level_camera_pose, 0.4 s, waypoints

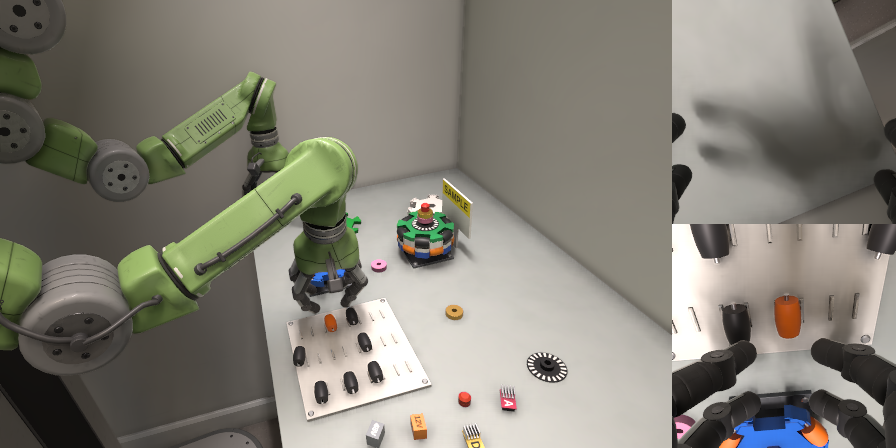R -59 458 548, -8 97 24, -98 -3 -19, 33, tips 18 -24 147, 18 25 147, -18 24 147, -18 -24 146. L -186 466 899, 0 100 -1, -96 0 27, 123, tips 18 70 147, 18 -69 147, -18 -69 147, -18 69 147. Base. Camera 513, -5 51 86, 99 10 0
R485615387492597524402497481033t500500500i500500500m500500500r500500500 L453616475500600499404500527123t500500500i500500500m500500500r500500500 B500500500

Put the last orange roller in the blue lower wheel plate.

R484616385494597523403500476033r500501500 L454616475500600500404500527122
